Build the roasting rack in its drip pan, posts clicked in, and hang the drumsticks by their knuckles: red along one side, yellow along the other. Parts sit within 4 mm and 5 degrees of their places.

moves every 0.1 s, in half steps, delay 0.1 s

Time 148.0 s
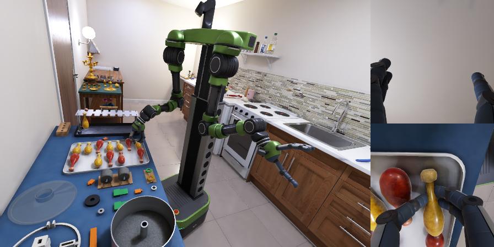C522 R435654510497599487587509548009t500486644i512510646m488515646e495596601 L614576375548492412504600493126t500575645i512426647m488426647e550602493

R466408504521500511500
R446418502533500518500
R434434502539502523500
R426452501542504525500
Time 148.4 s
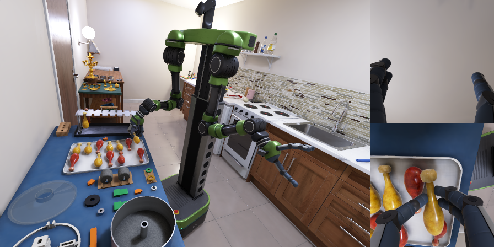C522 R431641511492600495587509549009t500486644i512510646m488515646e492598596 L614576375548492412503600493126t500575645i512426647m488426647e550602493

R420462501544504527500
R416470498546504527500
R414474498546504527500
R414476496546504525500
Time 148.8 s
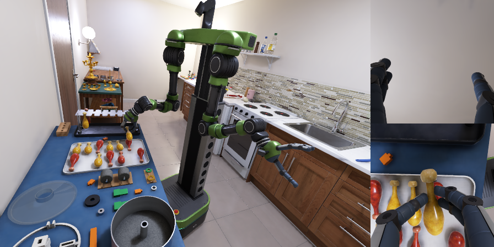C522 R418634512479596519587509549009t500486644i512510646m488515646e485601584 L614576375547492412504600493126t500575645i512426647m488426647e550602493

R414478498546504525500
R414480498546504525500
R416482498546504525500
R416484496544504525500
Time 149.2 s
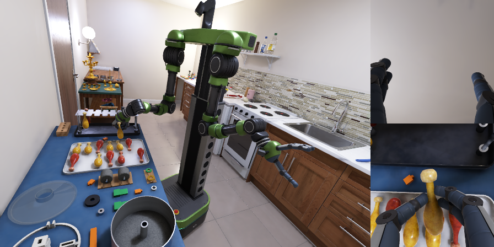C522 R404631511467584544587508549009t500486644i512510646m488515646e478602570 L614576375547492412504600493126t500575645i512426647m488426647e550602493

R418486497544504525500
R418490497544504525500
R418494497547502523500
R418498497547502523500
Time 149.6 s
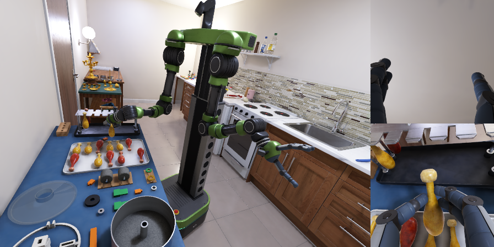C522 R390628511458565564587508549009t500486644i512510646m488515646e471600559 L614576375547492412504600493126t500575645i512426647m488426647e550602493

R418502499547502523500
R420508499547502523500
R420512501547502521500
R420514505547502521500
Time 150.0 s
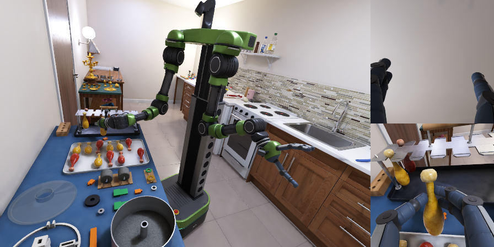C522 R377628511453540579587506549009t500486644i512510646m488515646e464597549 L614576375547492412504600493126t500575645i512426647m488426647e550602493

R421512509547500519500
R422510521545498517500
R427508535539498515500
R443504548527498510500
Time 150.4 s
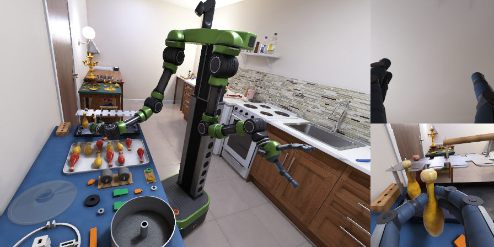C522 R364629512451513586587502549009t500486644i512510646m488515646e454591538 L614576375547492412504600493126t500575645i512426647m488426647e550602493

R460502551
R477500539t500521490i500482491m500480491
hold
hold
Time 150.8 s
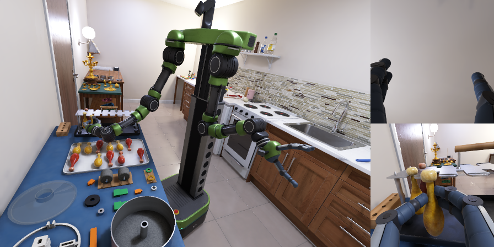C522 R356630519450500587587500550009t500486644i512510646m488515646e449589538 L614576375547492412504600493126t500575645i512426647m488426647e550602493

hold
hold
R488498495
R475498486498500500500
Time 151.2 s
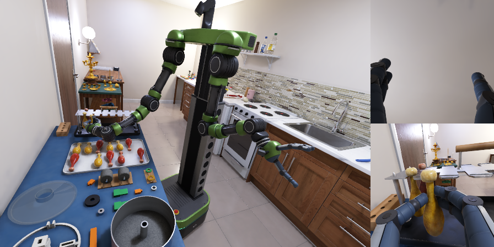C522 R355630519450500586586500550009t500486644i512510646m488515646e449589538 L614576375548492412504600493126t500575645i512426647m488426647e550602493

R463496478
R460498473496500500500
R458498473
R459498477496500500500
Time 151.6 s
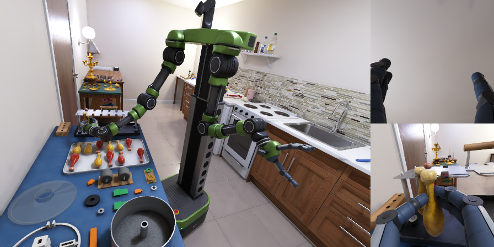C522 R350630516450501586586500550009t500486644i512510646m488515646e443584532 L614576375547492412504600493126t500575645i512426647m488426647e550602493

R466496498
R473496518
R479498539
R483496549498500498500
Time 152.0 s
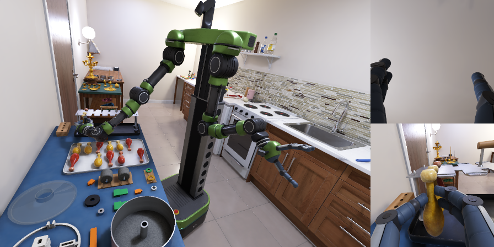C522 R344630514450502586586501550009t500486644i512510646m488515646e434574524 L614576375547492412504600493126t500575645i512426647m488426647e550602493

R484496553
R485498551
R487502545
R489506539
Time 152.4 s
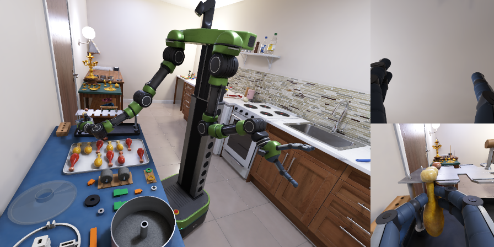C522 R341630522450503587587501550009t500486644i512510646m488515646e437582533 L614576375548492412504600493126t500575645i512426647m488426647e550602493

R492506530
hold
R497502520t500521490i500484493
hold
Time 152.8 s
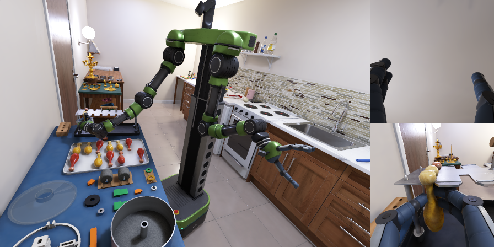C522 R340630524449503586586501551009t500485644i512508645m488515646e438584536 L615577375548493412503600493126t500575645i512426647m488426647e550601493

hold
hold
hold
hold
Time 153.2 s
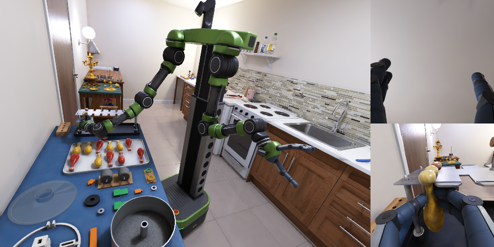C522 R340630525449503586586501551009t500485645i512508645m488514646e438584536 L614577375548492412504600493126t500575645i512426647m488426647e550602493

R501502508
R504502504
R504498498
R507496492
R512496477
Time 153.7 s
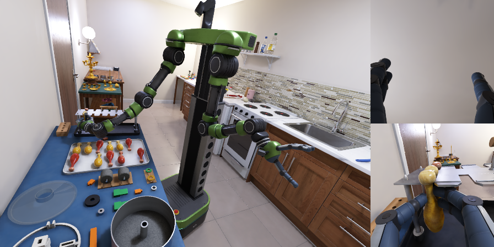C522 R340630525449503586586501551009t500485645i512508645m488515646e438584536 L614576375547492412504600493126t500575645i512426647m488426647e550602493

R519494463
R531496456
R541496461
R551498481
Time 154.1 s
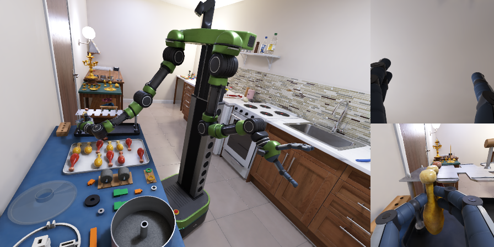C522 R342630520450503586586501550009t500485645i512509646m488514646e438582533 L614576375547492412504600493126t500575645i512426647m488426647e550602493

R558498502
R559498518
R553496522
R537498517
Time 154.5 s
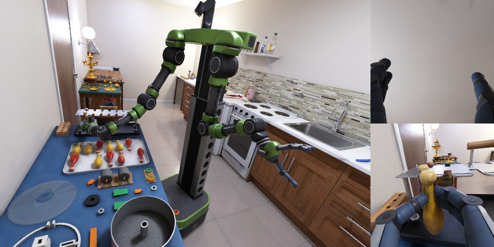C522 R351630518450503586586501550009t500485645i512509646m488514646e445587536 L614576375548492412504600493126t500575645i512426647m488426647e550602493

hold
hold
hold
R502498502
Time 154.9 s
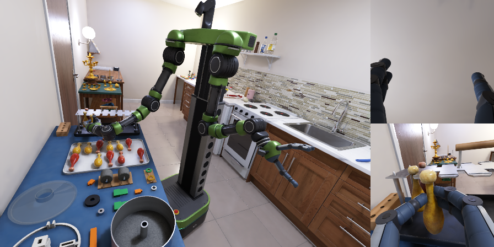C522 R355630520450503586586501550009t500485645i512509646m488514646e450590540 L614576375548492412504600493126t500575645i512426647m488426647e550602493

hold
R516498503500502502500
R542498503500508502500
R576498505500516500500
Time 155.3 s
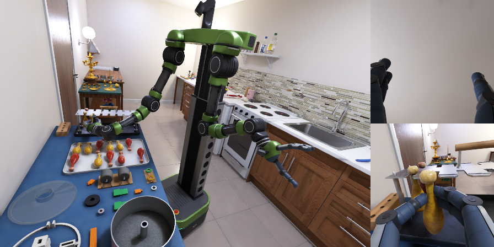C522 R356629520450503587587501550009t500485645i512509646m488514646e450591540 L614576375548492412504600493126t500575645i512426647m488426647e550602493

R608498509500524500500
R629498515502528500500
R641498523502530500500
R646500530504530500500
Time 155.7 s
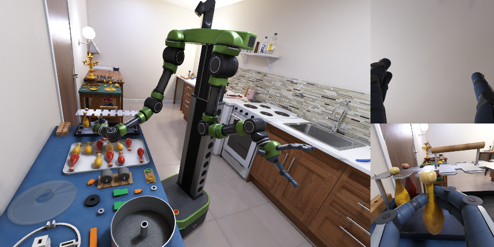C522 R370629521459503591591501541009t500485645i512509646m488514646e456593541 L614576375548492412504600493126t500575645i512426647m488426647e550602493

R646500538504532500500
R646498542504532500500
R643498548504532500500
R633498555504530500500
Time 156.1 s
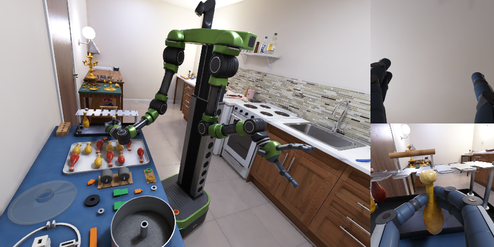C522 R393629526474502597597501526009t500485645i512509646m488514646e464597547 L614576375548492412504600493126t500575645i512426647m488426647e550602493

R616498566502528500500
R582498570502522500500
R543498569
R514498555
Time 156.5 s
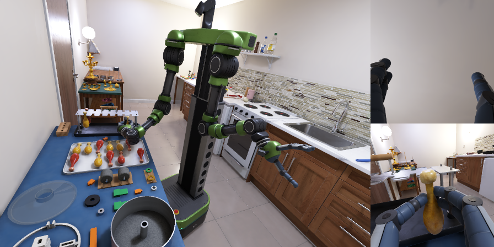C522 R413629535488500599599500512009t500485645i512509646m488514646e471600556 L614576375548492412504600493126t500575645i512426647m488426647e550602493

R500500536500504500500
hold
hold
hold
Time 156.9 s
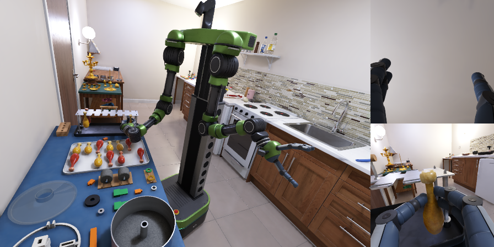C522 R415629542492500600600500508009t500485645i512509646m488514646e473601561 L614576375548492412504600493126t500575645i512426647m488426647e550602493

hold
hold
hold
R502498504
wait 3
R499498516496500500500
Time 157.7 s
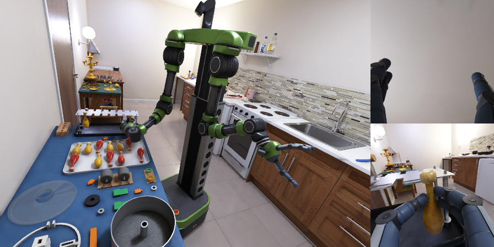C522 R415629542492500600600500508009t500485645i512509646m488514646e473601561 L614576375547492412504600493126t500575645i512426647m488426647e550602493

R496498530490500497500
R491498544
R489498549
R487502547
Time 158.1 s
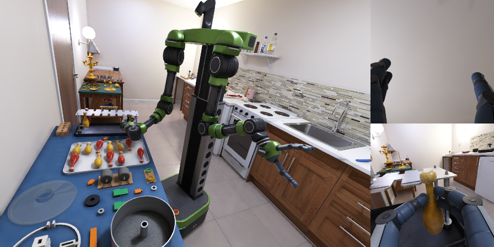C522 R414629546492504600600500508009t500485645i512509646m488514646e474601564 L614576375548492412504600493126t500575645i512426647m488426647e550602493

R487506543
R490506529
hold
hold
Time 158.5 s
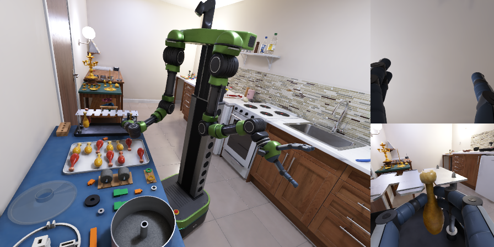C522 R412630552492504600600499508009t500485645i512509646m488514646e476601569 L614576375548492412504600493126t500575645i512426647m488426647e550602493

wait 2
Rt500511496i500492497m500490497
Rt500499500i500499500m500499500
Rt500499500i500501500m500501500
Rt500498500i500503500m500503500
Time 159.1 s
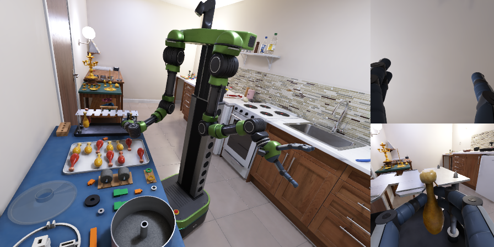C522 R411630553492504600600499508011t500484645i512509646m488515646e476601569 L614576375548492412504600493126t500575645i512426647m488426647e550602493

Rt500498499
Rm500502500
Rm500500499
Rt500500501i500506500m500501500
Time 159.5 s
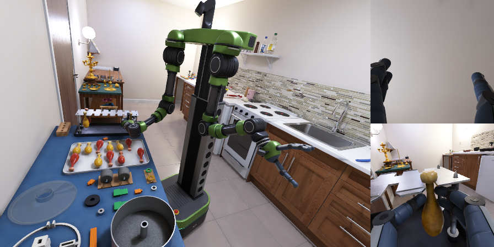C522 R411630553492504600600499508016t500481644i512512646m488518646e476601569 L614576375548492412504600493126t500575645i512426647m488426647e550602493

R503500490t500500501
R506498468t500499501
R510496443i500503500
R513496425
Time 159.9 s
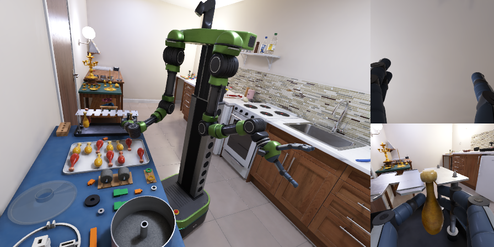C522 R412630551492504600600499508020t500481645i512517646m488518646e476601568 L614576375548492412504600493126t500575645i512426647m488426647e550602493

R498498418500494500500
R463498417500486502500
R425500423500476502500
R394500435500470502500
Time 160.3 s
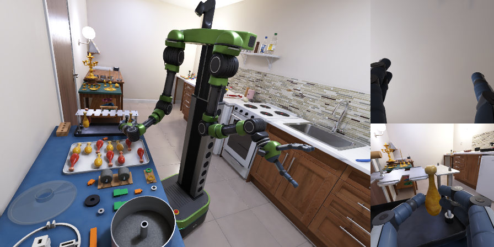C522 R411630539489504599599500511021t500480645i512519646m488518646e472600558 L614576375548492412504600493126t500575645i512426647m488426647e550602493

R377500448502466500500
R369500457502464502500
R364500463502464502500
R362500465502462502500
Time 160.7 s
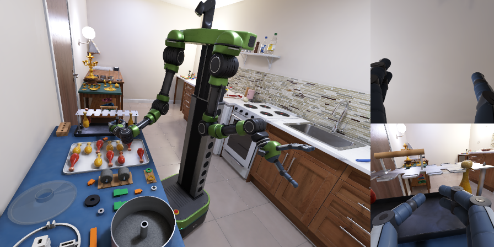C522 R393630529473503596596500527021t500480645i512519646m488518646e465598550 L614576375547492412504600493126t500575645i512426647m488426647e550602493

R362500469502462500500
R362502473502462500500
R365502479500462500500
R373502485500464500500
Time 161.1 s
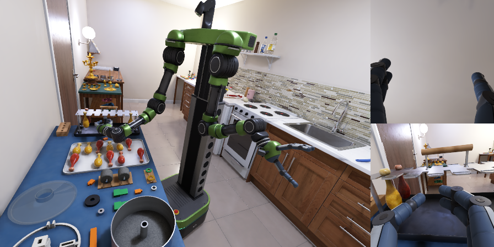C522 R371630523455501589589500545021t500480645i512519646m488518646e458595545 L614576375547492412504600493126t500575645i512426647m488426647e550602493

R390502493500468500500
R412502498502474500500
R440502502502482500500
R466500504
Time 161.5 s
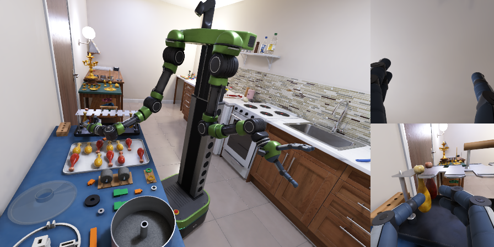C522 R352630520440500580580500560021t500480645i512519646m488518646e452593544 L614576375547492412504600493126t500575645i512426647m488426647e550602493

R486500503
hold
hold
hold
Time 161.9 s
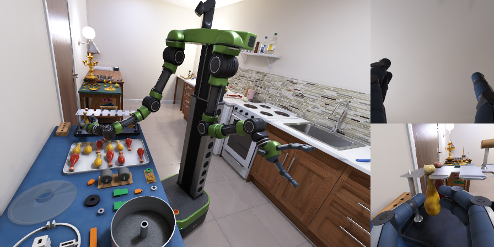C522 R347630520437500577577500563021t500480645i512519646m488518646e450592544 L614576375548492412504600493126t500575645i512426647m488426647e550602493

R489498515t500498500i500502500m500503500
R478498529498500500500
R467498540
R465500544
R467500542
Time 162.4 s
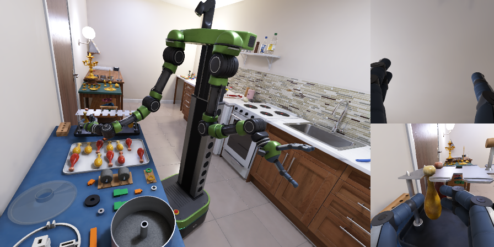C522 R344630523437500577577500563025t500478645i512520646m488521646e450593545 L614576375547492412504600493126t500575645i512426647m488426647e550602493

R471500538
R480498527
hold
hold
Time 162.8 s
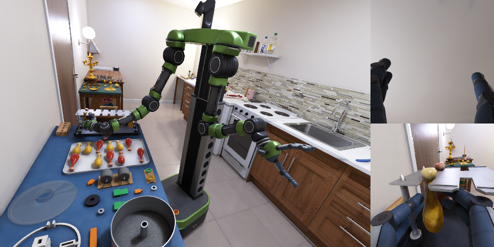C522 R339630529437500577577500563026t500478645i512521646m488521646e448593547 L614576375547492412504600493126t500575645i512426647m488426647e550602493

hold
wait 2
Rt500504500i500497500m500497500
Rt500505500i500496500m500496500
Rt500505500
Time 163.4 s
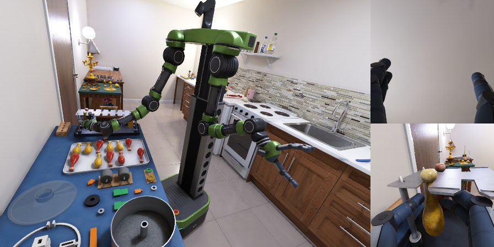C522 R339630530437500577577500563023t500480645i512520646m488520646e448593548 L614576375548492412504600493126t500575645i512426647m488426647e550602493

Rt500505500i500496500m500496500
Rt500505500i500496500m500496500
Rt500500499i500496500m500501500
Rt500499500i500496501m500501500
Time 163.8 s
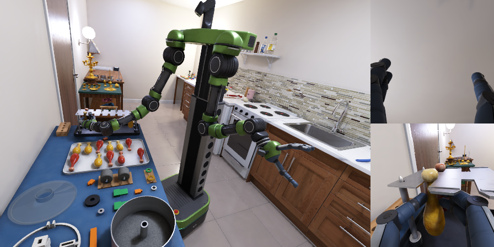C522 R339630530436500577577500564015t500484646i512515646m488518647e448593548 L614576375548492412504600493126t500575645i512426647m488426647e550602493

Ri500496501
Ri500495500
Ri500497500
Rt500509496i500494497m500493498
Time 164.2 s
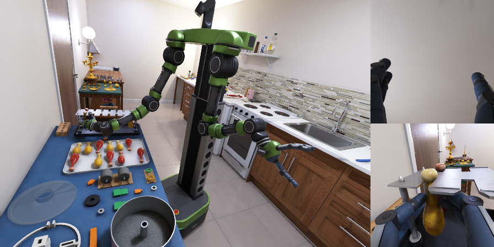C522 R339630530437500577577500563015t500483646i512511647m488519647e448593548 L614576375548492412504600493126t500575645i512426647m488426647e550602493

Rt500516493i500490495m500489496
Rt500512495i500492496m500492497
Rt500512495i500490496m500491497
R502496502t500514494i500488495m500489496
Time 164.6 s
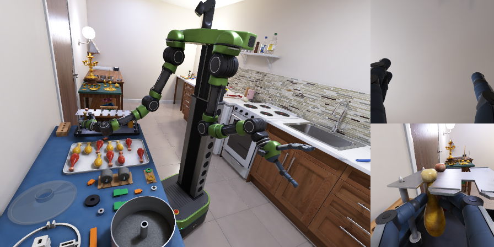C522 R339630530437500577577500563011t500486644i512511647m488517646e448593548 L614576375548492412504600493126t500575645i512426647m488426647e550602493

Rt500515494i500487494m500488496
hold
hold
hold
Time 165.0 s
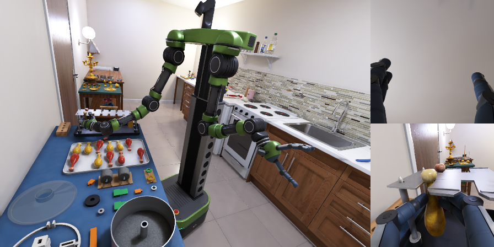C522 R339630530436500577577500564010t500486644i512510646m488516646e448593548 L614576375548492412504600493126t500575645i512426647m488426647e550602493

hold
hold
R500496500
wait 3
R505498492
R507498486498500498500
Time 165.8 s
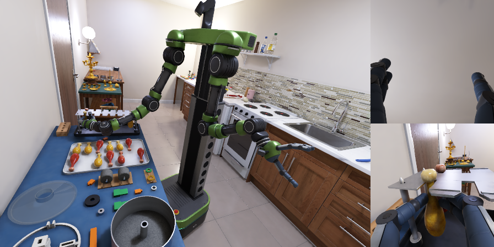C522 R339630530437500577577500563010t500486644i512510646m488516646e448593548 L614576375548492412504600493126t500575645i512426647m488426647e550602493

R505500486
R502504494
Rt500515494i500486494m500487495
Rt500517492i500484493m500485494
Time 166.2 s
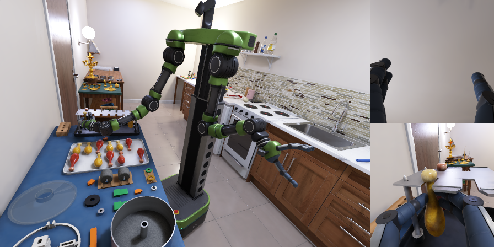C522 R339630528437502577577500563010t500486644i512510646m488516646e448592547 L614576375548492412504600493126t500575645i512426647m488426647e550602493

Rt500519491i500482492m500483493
Rt500520490i500482491
hold
hold
R502500502
R502498502
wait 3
Rt500510496i500491496m500491497
Rt500499500i500499500m500499500
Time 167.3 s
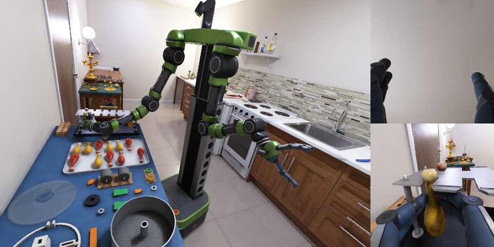C522 R339630528437502577577500563009t500487644i512510646m488516646e448592547 L614576375548492412504600493126t500575645i512426647m488426647e550602493

Rt500499500i500501500m500501500
Rt500498500i500503500m500503500
Rt500497500i500504500m500504500
Rt500493500i500511500m500507500
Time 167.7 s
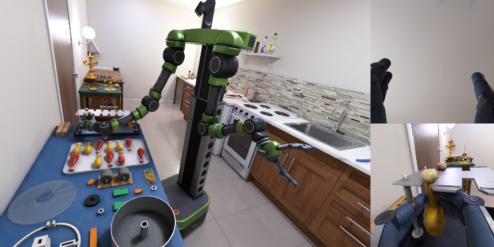C522 R340630528437502577577500564014t500484644i512512647m488518646e448592547 L614576375548492412504600493126t500575645i512426647m488426647e550602493

Rt500493501m500505500
Ri500507500m500502500
hold
hold
